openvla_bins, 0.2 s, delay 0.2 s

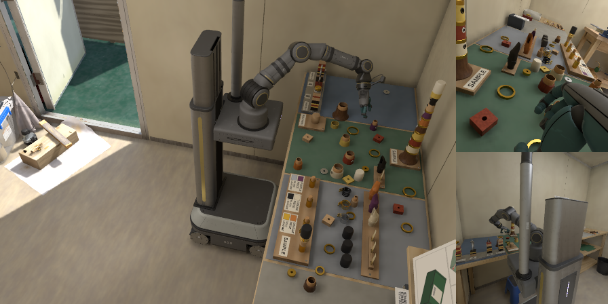R 639 -169 1917, 36 80 48, -49 61 -62, 28, tips 13 11 91, 13 68 92, 6 37 62. Base. Camera 1318, 1 -71 -70

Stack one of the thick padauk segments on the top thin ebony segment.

134 143 131 126 133 129 92 128 128 128 128 128 128 128 128 128 128 128 128
